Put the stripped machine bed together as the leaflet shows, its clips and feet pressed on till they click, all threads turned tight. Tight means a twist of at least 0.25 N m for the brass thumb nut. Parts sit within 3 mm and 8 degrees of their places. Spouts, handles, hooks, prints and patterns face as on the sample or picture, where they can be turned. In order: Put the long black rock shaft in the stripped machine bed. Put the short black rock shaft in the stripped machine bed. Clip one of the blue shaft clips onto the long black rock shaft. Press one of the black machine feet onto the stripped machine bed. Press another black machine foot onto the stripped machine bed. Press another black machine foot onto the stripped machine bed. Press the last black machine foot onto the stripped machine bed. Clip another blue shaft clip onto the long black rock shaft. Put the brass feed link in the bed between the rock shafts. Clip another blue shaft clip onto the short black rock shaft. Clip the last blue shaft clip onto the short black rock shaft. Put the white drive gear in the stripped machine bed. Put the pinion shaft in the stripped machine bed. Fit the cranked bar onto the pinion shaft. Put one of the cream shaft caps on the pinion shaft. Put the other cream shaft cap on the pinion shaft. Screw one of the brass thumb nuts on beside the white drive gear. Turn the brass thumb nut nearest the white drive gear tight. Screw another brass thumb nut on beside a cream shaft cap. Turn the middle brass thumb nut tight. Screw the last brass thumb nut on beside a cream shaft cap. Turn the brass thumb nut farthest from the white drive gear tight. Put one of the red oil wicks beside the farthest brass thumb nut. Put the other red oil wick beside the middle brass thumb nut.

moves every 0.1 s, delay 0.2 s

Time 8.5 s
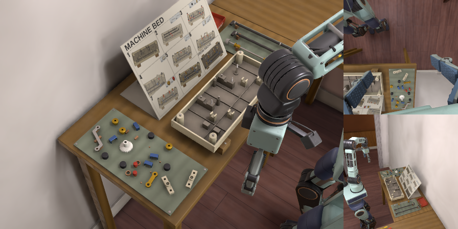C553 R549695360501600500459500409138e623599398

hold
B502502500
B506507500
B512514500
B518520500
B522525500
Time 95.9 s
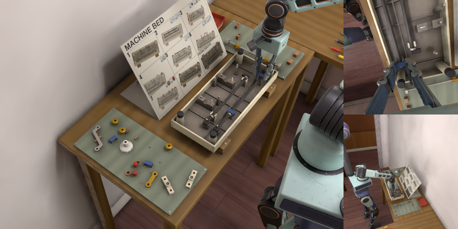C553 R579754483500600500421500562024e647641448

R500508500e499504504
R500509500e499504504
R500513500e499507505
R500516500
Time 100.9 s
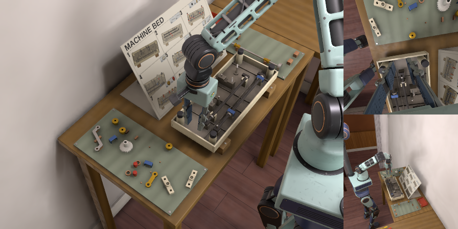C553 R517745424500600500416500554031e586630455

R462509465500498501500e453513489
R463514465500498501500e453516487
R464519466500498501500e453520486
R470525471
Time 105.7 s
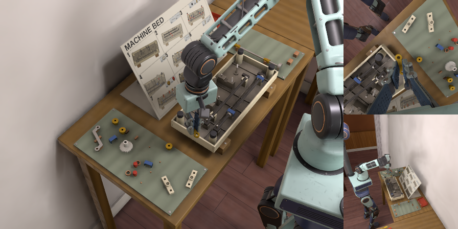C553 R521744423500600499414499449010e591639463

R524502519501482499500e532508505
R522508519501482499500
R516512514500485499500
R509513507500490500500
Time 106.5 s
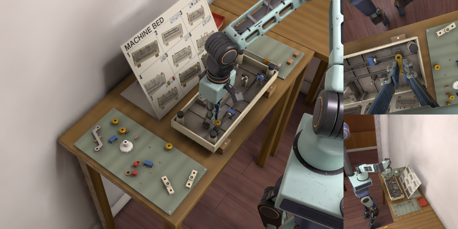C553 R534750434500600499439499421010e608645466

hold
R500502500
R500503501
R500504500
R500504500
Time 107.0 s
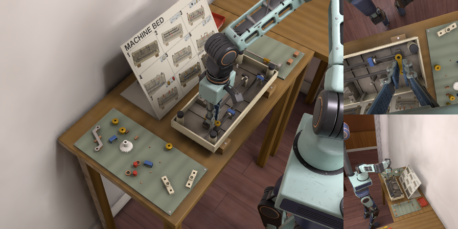C553 R534751434500600499438499421010e607645466

R499505500
R499507500
R500508500e498507504
R500508500
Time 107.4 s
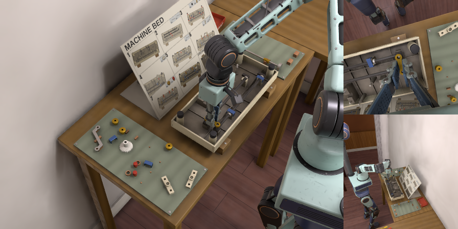C553 R534753434500600499438499421010e606646467

hold
hold
R500501500500500500510
R500501500500500500508
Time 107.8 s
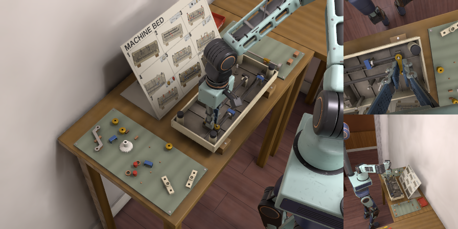C553 R534755434500600499438499421010e606648468

hold
hold
hold
R500495500
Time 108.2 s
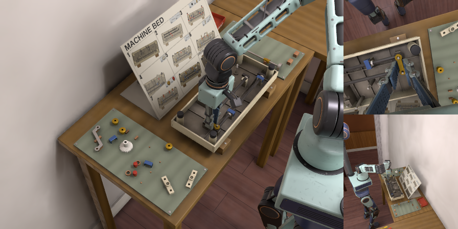C553 R534755434500600499438499421017e606648468

R499488498500501500500
R491481490
R480479481500502500500e478491496
R465486479500503500500e461497499
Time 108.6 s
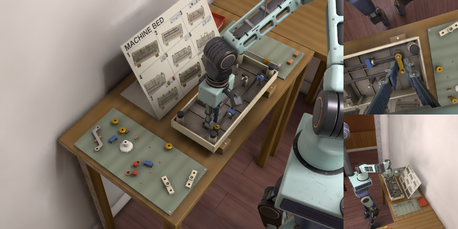C553 R533752433500600499438499422018e605645466

R453495481500503500500e448502499
R449503487500503500500e445508498
R448506493500503500500e449512497
R447507497500503501500e452514495
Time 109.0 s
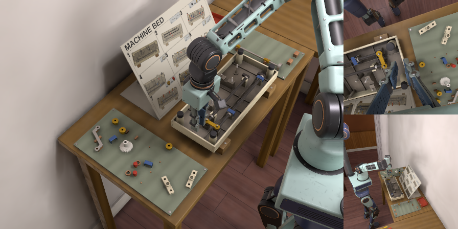C553 R519747425500600500435500424018e590644466

R447507500500503501500e457516494
R448508504500503501500e460517492
R448509506500503501500e462518491
R449510508500503501500e463520489
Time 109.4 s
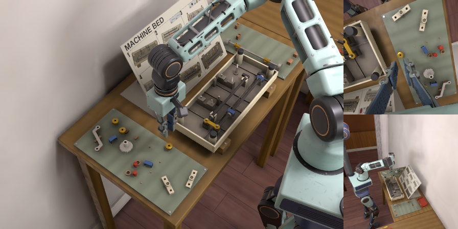C553 R496749423501600499432500427018e568650463

R448511510501503501500e464521487
R450513512501503501500e467522486
R454515512e469523485
R462516511501502502500e474521486
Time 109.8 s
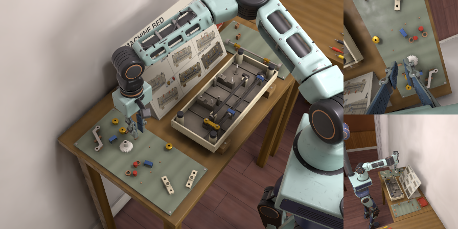C553 R473754426501600499428500430018e550660458

R471516510501502502500
R484513507
R492511504501501501500
R497506502
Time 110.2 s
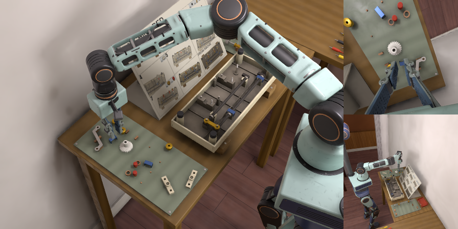C553 R456760430501600499426500433018e538669451

R500501501500500501500
R501500501
hold
R500501499500500500513
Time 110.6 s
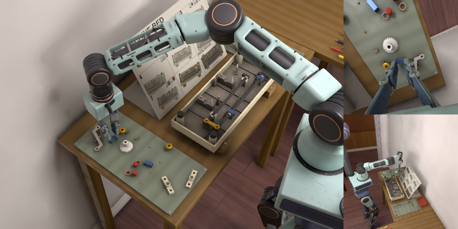C553 R454763431500600500425500433018e537671450

R500504499
R500508500500501500500
R499512500
R500514500
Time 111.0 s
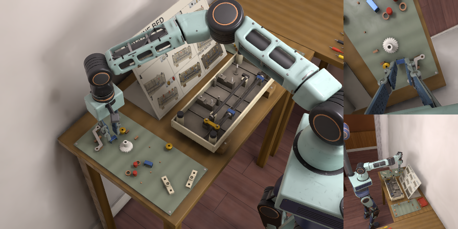C553 R454765431500600500425500433031e537672450

R500511500
R500507500
hold
hold
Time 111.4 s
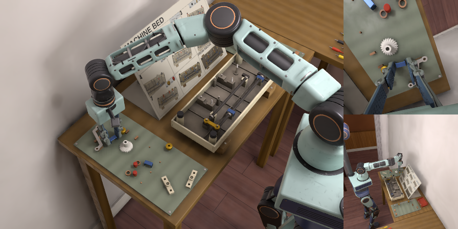C553 R454770431500600500425500434031e536674450

hold
R500500501500500500469
hold
hold
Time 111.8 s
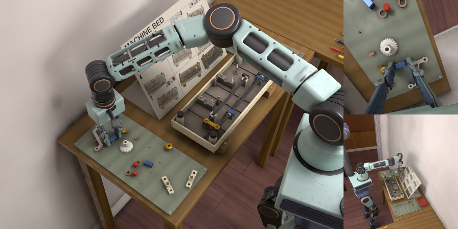C553 R454770431500600500425500434030e536674450

hold
hold
hold
R500497500
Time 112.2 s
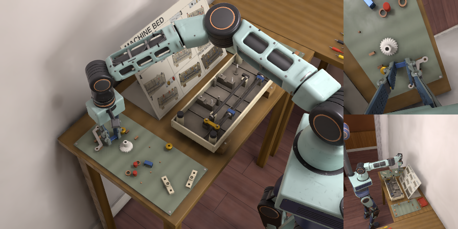C553 R454770431500600500425500434024e536674450

R500490500500501500500e502499502
R507482503500504500500e510491507
R520477508500509500500
R531475514500513500500
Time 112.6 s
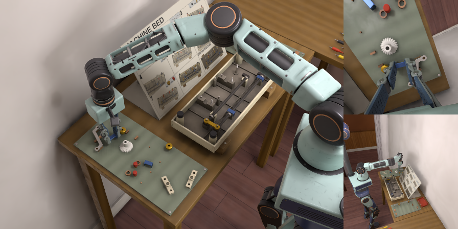C553 R454767431500600500424500435024e536674450

R540478518499516500500
R545483520499516499500e541476520
R547485521499516499500e543480519
R548487521499517499500e544480515
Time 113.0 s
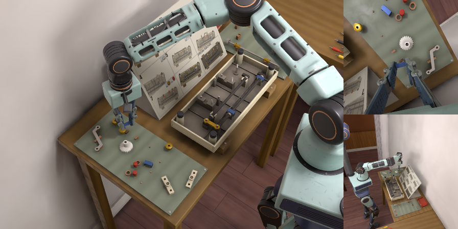C553 R469757438499600500412499452024e548663458

R548488522500517499500e544480511
R547489522500516499500e544481508
R548490522499516499500e545481505
R549492522499517499500e546482502
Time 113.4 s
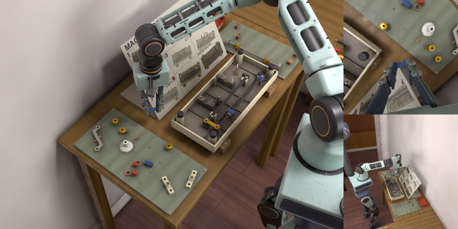C553 R490752447499600500403499475024e569653465

R549492522500517499500e546483499
R548492521500516499500e545484497
R547493521499516499500e544485494
R549495522500517499500e545486491
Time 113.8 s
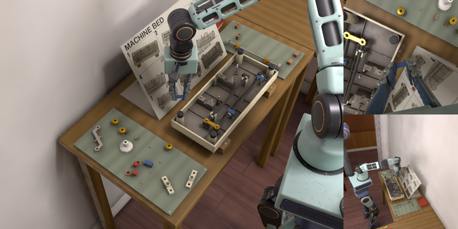C553 R511748457499600500400499500024e590645466

R549495522500517499500e543488489
R548495522500516499500e542489486
R548497522500516500500e540491485
R549499522500516500500e538492483
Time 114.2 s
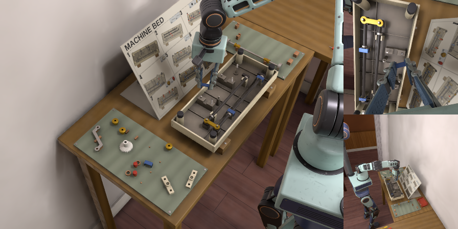C553 R535745468499600500404499529024e614638461

R550501523500517499500e535494483
R547505521500516499500e530497485
R542509519500514499500e524500488
R530512514500511499500e516502494
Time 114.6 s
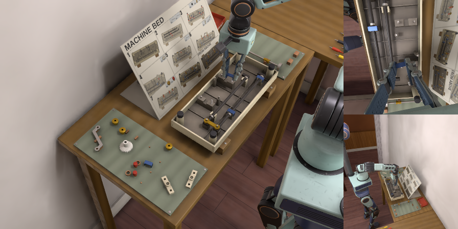C553 R556746478499600500414499552024e631635454

R516513507500508500500
R506511503
R502508501500501499500
hold
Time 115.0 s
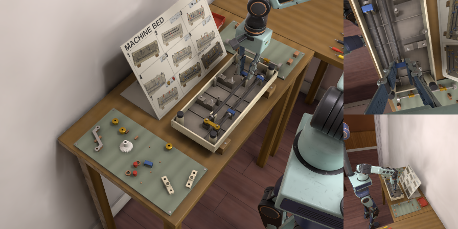C553 R565750481499600499421500561024e635636452

R499501500
hold
hold
R501501500
R501503500
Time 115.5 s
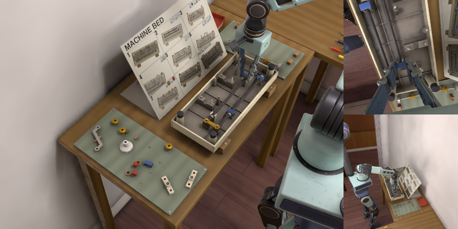C553 R565752482500600499421500562024e634637453

R501504500
R500503500
R499505500
R499506500
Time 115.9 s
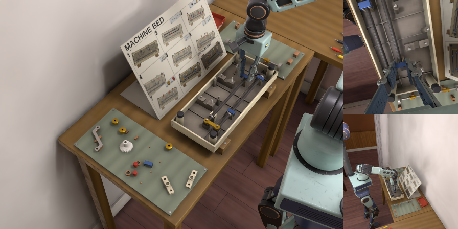C553 R565753482500600499421500562024e634638454

R500507500
R500507500
R500508500
R500509500e500507504
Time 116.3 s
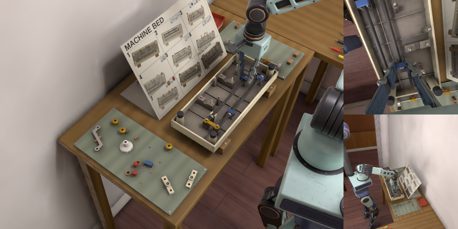C553 R565756481500600499421500562024e634639455

R500513500e500509505
R500516500e499509506
R500515500
R500513500
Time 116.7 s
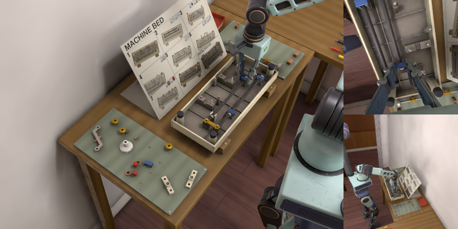C553 R565756482500600500421500562024e634640455

R500512500
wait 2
R500508500
R500504500
R500501500
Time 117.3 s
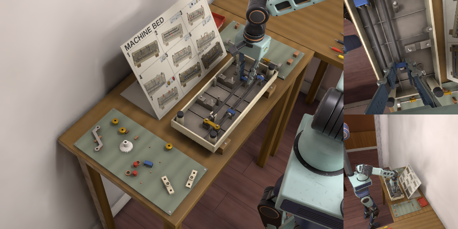C553 R565756482500600500421500562024e634640455

R500499500
hold
R500498500
hold
hold
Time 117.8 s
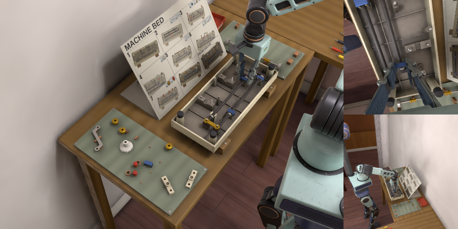C553 R565756482500600500421500562024e634639455

R500501500
R500503500
R500502500
R500501500
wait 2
R500501500500500500515
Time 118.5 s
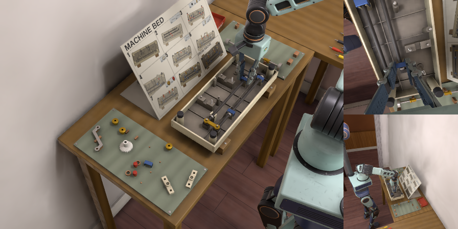C553 R565756482500600500421500562024e633639455

hold
hold
hold
hold
hold
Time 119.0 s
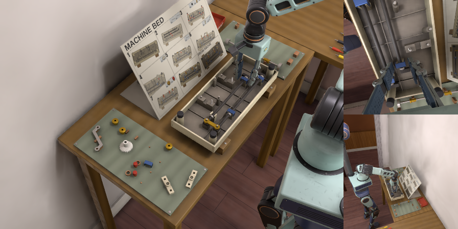C553 R565757482500600500421500562039e633639455

R500496500
R500490500e503498497
R495484495e501494495
R486478487500498500500e494488494
